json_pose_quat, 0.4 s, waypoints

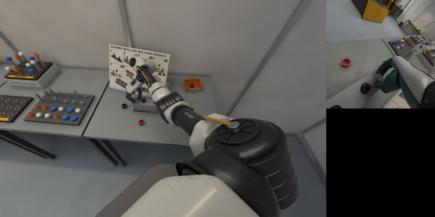R 570 -286 912, -1 0 -100, 30 96 -1, 19, tips 15 30 124, 24 63 126, 6 63 125, -10 40 65, -21 39 59. Base. Head -41 53. Camera 49 -53 1539, 45 -40 -80, -66 -75 0
{"arm": {"position": [0.570, -0.286, 0.912], "rotation": [0.005, -0.150, -0.989, 0.003], "gripper": 0.019, "thumb": [0.015, 0.030, 0.124], "index": [0.024, 0.063, 0.126], "middle": [0.006, 0.063, 0.125], "ring": [-0.010, 0.040, 0.065], "little": [-0.021, 0.039, 0.059]}, "base": [0.000, 0.000, 0.000], "head": [-0.719, 0.921]}

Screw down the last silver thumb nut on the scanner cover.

{"arm": {"position": [0.570, -0.285, 0.912], "rotation": [0.004, -0.272, -0.962, 0.003], "gripper": 0.003, "thumb": [0.016, 0.043, 0.120], "index": [0.023, 0.058, 0.124], "middle": [0.006, 0.058, 0.123], "ring": [-0.010, 0.040, 0.061], "little": [-0.020, 0.040, 0.055]}}
